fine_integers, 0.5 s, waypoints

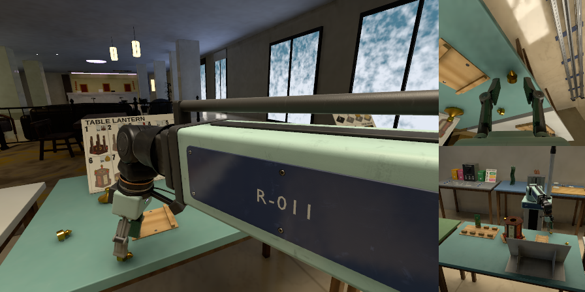R 527 232 53, 13 22 -97, -86 52 0, 46. Camera 102 209 365, 87 -42 -26, -43 -90 -2
52749,23203,5319,-14284,25318,1881,4594

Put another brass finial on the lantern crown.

53242,23918,2210,-14273,25298,1866,1494
